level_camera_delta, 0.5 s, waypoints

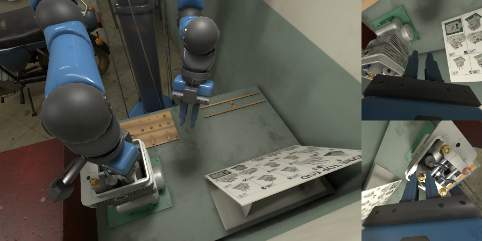R -127 411 133, -1 100 0, -92 -1 40, 19. L 23 438 282, -10 91 -41, 97 0 -24, 20. Base. Camera 714, 0 84 54, 100 -1 0

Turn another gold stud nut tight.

R500500500500500500492 L500500500 B500500500
